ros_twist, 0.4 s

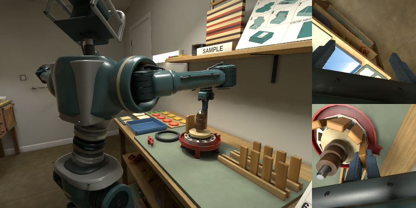R 559 -262 219, 0 0 -100, 100 -1 0, 11. L 302 359 353, 0 0 -100, 0 100 0, 110. Base. Camera -351 -561 461, 80 56 -20, 57 -82 -2

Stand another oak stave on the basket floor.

right_twist: {linear: {x: -0.001, y: -0.003, z: -0.023}, angular: {x: 0.00, y: 0.00, z: 0.00}}
right_gripper: {position: 0.000}
left_twist: {linear: {x: 0.000, y: 0.000, z: 0.000}, angular: {x: 0.00, y: 0.00, z: 0.00}}
left_gripper: {position: 0.110}
cmd_vel: {linear: {x: 0.000, y: 0.000}, angular: {z: 0.000}}
